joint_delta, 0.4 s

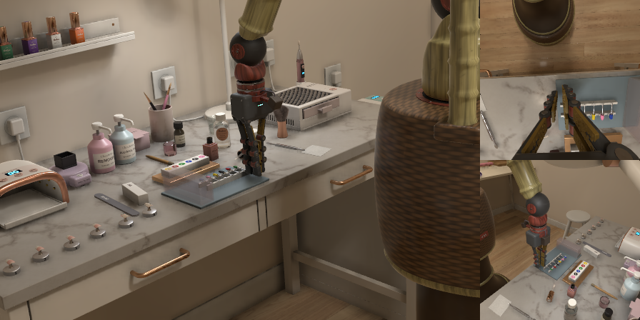R joints 2 12 67 75 1 26 12, 526 -12 33, -1 1 -100, 24 97 0, 10. Torso joints 263. Camera -446 1439 676, 54 -77 -34, -83 -55 -7

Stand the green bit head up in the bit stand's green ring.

R501498487501505531494500
